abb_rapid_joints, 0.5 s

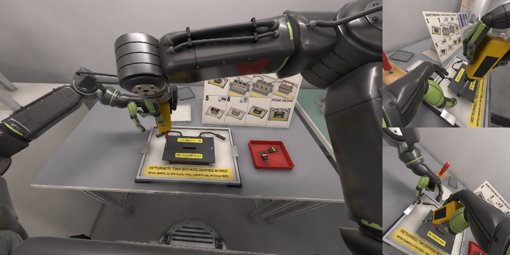R joints 116 1 -89 103 78 -88 97, 389 119 199, 0 1 -100, 99 13 0, 36, tips 7 20 123, 22 68 125, 5 75 126, -13 64 122, -28 67 109. L joints 65 61 -61 97 125 -65 -2, 437 175 117, -46 -53 -71, -75 66 -1, 66, tips 15 -6 125, 24 -87 126, 7 -87 125, -10 -40 66, -21 -39 60. Torso joints 394. Base. Head 4 48. Camera 99 8 481, 66 4 -75, 7 -100 0
T_ROB_R: MoveAbsJ [115.8,0.8,-89.5,103.1,78.1,-88.1,96.7], vmax, fine, tool0;
T_ROB_R: g_MoveTo 36.2;
T_ROB_R: Set_thumb [6.5,20.3,123.5];
T_ROB_R: Set_index [22.3,68.4,124.9];
T_ROB_R: Set_middle [5.0,74.6,125.9];
T_ROB_R: Set_ring [-13.1,64.4,121.7];
T_ROB_R: Set_little [-27.7,67.3,109.4];
T_ROB_L: MoveAbsJ [64.5,61.1,-60.5,96.5,125.0,-65.2,-1.7], vmax, fine, tool0;
T_ROB_L: g_MoveTo 66.2;
T_ROB_L: Set_thumb [15.2,-6.0,124.7];
T_ROB_L: Set_index [23.8,-87.2,125.5];
T_ROB_L: Set_middle [6.8,-87.2,125.2];
T_ROB_L: Set_ring [-9.9,-39.8,65.8];
T_ROB_L: Set_little [-21.0,-38.7,59.6];
Set_torso [393.8];
Set_base [0.0,0.0,0.0];
Set_head [3.7,48.3];

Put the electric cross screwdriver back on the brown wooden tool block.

T_ROB_R: MoveAbsJ [114.3,5.3,-88.0,105.3,77.9,-81.0,82.7], vmax, fine, tool0;
T_ROB_R: g_MoveTo 21.5;
T_ROB_R: Set_thumb [30.0,57.3,110.3];
T_ROB_R: Set_index [20.1,53.4,121.0];
T_ROB_R: Set_middle [3.1,59.4,122.0];
T_ROB_R: Set_ring [-13.0,63.7,120.6];
T_ROB_R: Set_little [-27.6,67.2,109.4];
T_ROB_L: MoveAbsJ [64.6,61.3,-60.4,96.6,125.1,-65.3,-1.6], vmax, fine, tool0;
T_ROB_L: Set_thumb [15.1,-6.9,124.7];
T_ROB_L: Set_index [23.7,-87.3,125.5];
T_ROB_L: Set_middle [6.7,-87.0,125.1];
T_ROB_L: Set_ring [-9.9,-39.9,66.0];
T_ROB_L: Set_little [-20.8,-39.0,59.7];
Set_torso [392.1];
Set_base [0.1,0.2,0.0];
Set_head [3.9,48.3];
